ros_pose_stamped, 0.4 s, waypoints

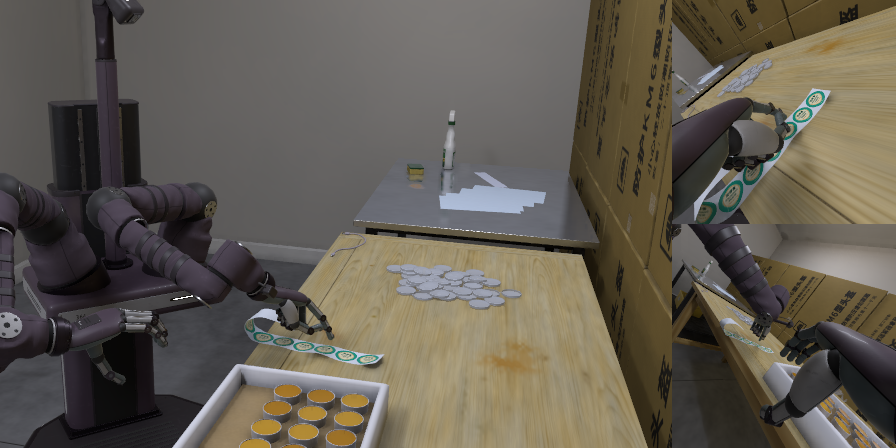R 668 -168 112, -2 64 -77, -3 77 64, 80, tips 15 -5 140, 21 89 141, 4 90 141, -12 90 136, -28 93 121. L 618 200 31, 16 14 -98, 12 -99 -12, 0, tips 34 -89 105, 29 -117 141, 5 -31 67, -8 -30 61, -21 -30 56. Camera 1867 -540 727, -80 53 -28, 54 84 4
right_pose: {position: {x: 0.6677, y: -0.1682, z: 0.1120}, orientation: {x: 0.016, y: -0.940, z: -0.340, w: 0.004}}
right_gripper: {position: 0.0798}
right_thumb: {thumb_x: 0.0148, thumb_y: -0.0054, thumb_z: 0.1398}
right_index: {index_x: 0.0209, index_y: 0.0892, index_z: 0.1407}
right_middle: {middle_x: 0.0042, middle_y: 0.0895, middle_z: 0.1405}
right_ring: {ring_x: -0.0123, ring_y: 0.0904, ring_z: 0.1358}
right_little: {little_x: -0.0277, little_y: 0.0930, little_z: 0.1209}
left_pose: {position: {x: 0.6183, y: 0.2003, z: 0.0314}, orientation: {x: -0.993, y: -0.056, z: -0.086, w: 0.066}}
left_gripper: {position: 0.0000}
left_thumb: {thumb_x: 0.0342, thumb_y: -0.0888, thumb_z: 0.1054}
left_index: {index_x: 0.0292, index_y: -0.1171, index_z: 0.1407}
left_middle: {middle_x: 0.0055, middle_y: -0.0313, middle_z: 0.0670}
left_ring: {ring_x: -0.0085, ring_y: -0.0297, ring_z: 0.0615}
left_little: {little_x: -0.0212, little_y: -0.0301, little_z: 0.0559}

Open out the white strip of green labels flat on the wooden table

right_pose: {position: {x: 0.6678, y: -0.1683, z: 0.1120}, orientation: {x: 0.016, y: -0.941, z: -0.339, w: 0.003}}
right_gripper: {position: 0.0800}
right_thumb: {thumb_x: 0.0145, thumb_y: -0.0059, thumb_z: 0.1396}
right_index: {index_x: 0.0209, index_y: 0.0890, index_z: 0.1406}
right_middle: {middle_x: 0.0042, middle_y: 0.0892, middle_z: 0.1405}
right_ring: {ring_x: -0.0124, ring_y: 0.0906, ring_z: 0.1358}
left_pose: {position: {x: 0.6045, y: 0.2256, z: 0.0335}, orientation: {x: -0.976, y: 0.195, z: -0.080, w: 0.054}}
left_thumb: {thumb_x: 0.0348, thumb_y: -0.0892, thumb_z: 0.1061}
left_index: {index_x: 0.0292, index_y: -0.1173, index_z: 0.1407}
left_middle: {middle_x: 0.0054, middle_y: -0.0313, middle_z: 0.0672}
left_little: {little_x: -0.0215, little_y: -0.0301, little_z: 0.0564}
